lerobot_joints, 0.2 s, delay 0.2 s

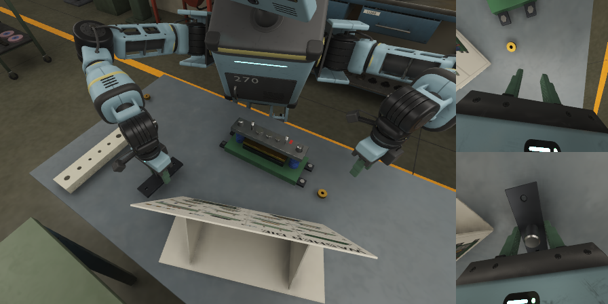R joints 142 42 -121 99 -75 73 75, 530 -250 39, -1 0 -100, -42 -91 0, 48. L joints 136 64 -93 115 -78 97 -86, 447 318 131, 0 0 -100, -67 74 0, 37. Torso joints 374. Base. Camera 855 52 650, -59 -15 -79, -22 98 -2
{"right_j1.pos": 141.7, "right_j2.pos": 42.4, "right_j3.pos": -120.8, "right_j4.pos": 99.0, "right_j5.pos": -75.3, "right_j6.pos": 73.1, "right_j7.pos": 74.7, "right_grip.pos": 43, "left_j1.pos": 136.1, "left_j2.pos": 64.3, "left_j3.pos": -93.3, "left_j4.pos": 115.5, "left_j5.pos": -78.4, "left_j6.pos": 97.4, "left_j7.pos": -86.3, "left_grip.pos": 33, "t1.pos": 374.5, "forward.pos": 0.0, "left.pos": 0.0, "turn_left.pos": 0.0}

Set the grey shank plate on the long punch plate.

{"right_j1.pos": 145.9, "right_j2.pos": 37.4, "right_j3.pos": -115.0, "right_j4.pos": 106.0, "right_j5.pos": -71.4, "right_j6.pos": 77.3, "right_j7.pos": 63.2, "right_grip.pos": 34, "left_j1.pos": 135.8, "left_j2.pos": 64.4, "left_j3.pos": -93.5, "left_j4.pos": 115.6, "left_j5.pos": -78.7, "left_j6.pos": 97.1, "left_j7.pos": -86.3, "left_grip.pos": 33, "t1.pos": 377.0, "forward.pos": -0.1, "left.pos": 0.2, "turn_left.pos": 0.0}
